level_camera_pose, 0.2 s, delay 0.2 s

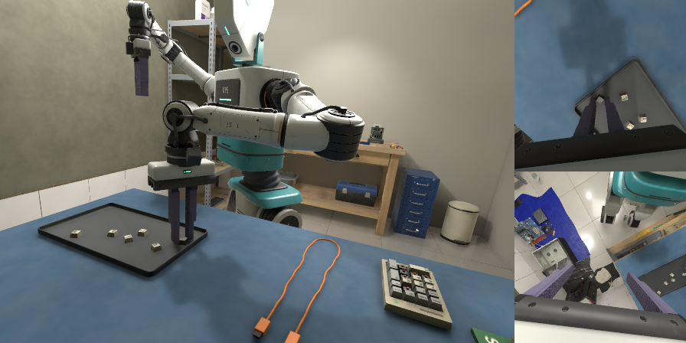R -416 -9 986, 0 100 0, 51 0 -86, 128. L -145 293 534, 0 100 0, -80 0 -60, 21. Camera 316, 2 25 97, 100 -8 0
R396498497500600500551500414128 L464573383500600500420500440021

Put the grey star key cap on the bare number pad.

L464570383500600500420500440000
